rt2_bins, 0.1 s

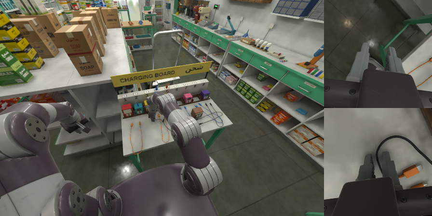R 567 -108 16, 0 0 -100, 89 -45 0, 17. L 460 323 233, 26 18 -95, 56 -83 -1, 31. Base. Camera 19 -22 775, 64 -19 -74, -29 -96 0

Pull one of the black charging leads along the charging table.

0 128 128 127 128 128 128 208 128 128 128 128 128 128 171 128 128 128
